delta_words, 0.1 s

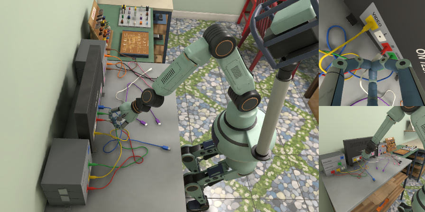R -120 1028 848, -68 73 6, -28 -34 90, 0, tips 0 -9 134, 5 3 131, -7 7 135. Base. Camera 1123, 7 73 68, 100 -9 0

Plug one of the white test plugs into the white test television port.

R left 26 down 17 near 20 ccw 6 close 1t500510493i491495493m513490488 B500500500
